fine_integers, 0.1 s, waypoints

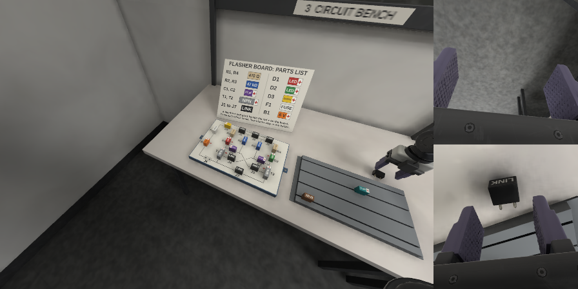R 189 -770 37, 0 0 -100, -92 -40 0, 55. L 526 452 264, 0 0 -100, 64 -77 0, 94. Base. Head -25 52. Camera 228 -32 552, 56 -26 -79, -42 -91 0
18935,-76981,3746,26216,-17251,20,5488,52593,45217,26373,-29534,-10701,-64,9400,0,0,0,-4354,9055

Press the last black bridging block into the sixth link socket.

18969,-77057,-343,26223,-17254,-16,4688,52643,45150,26439,-29535,-10701,-61,9400,2,4,5,-4277,9094
